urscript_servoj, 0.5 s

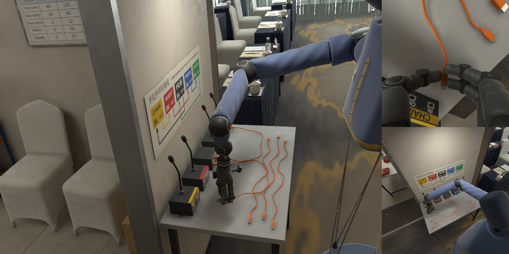R joints 80 1 -101 82 -73 -10 56, 718 228 61, 4 8 -100, -42 91 6, 5, tips 0 -17 159, 15 8 161, -15 12 160. Torso joints 829. Base. Camera 530 1491 1085, 21 -87 -45, -98 -18 -10
servoj([1.4024, 0.0225, -1.7556, 1.4326, -1.2712, -0.1702, 0.9696])
rq_move(247)
set_thumb([0.000, -0.017, 0.159])
set_index([0.015, 0.008, 0.161])
set_middle([-0.015, 0.012, 0.160])
set_torso([0.829])
set_base([0.000, 0.000, 0.0000])

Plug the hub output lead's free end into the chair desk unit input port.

servoj([1.4128, -0.0346, -1.7723, 1.3412, -1.2552, -0.1654, 1.2991])
rq_move(255)
set_thumb([0.000, 0.000, 0.147])
set_index([0.015, -0.008, 0.152])
set_middle([-0.015, -0.002, 0.152])
set_torso([0.827])
set_base([0.000, 0.000, 0.0003])
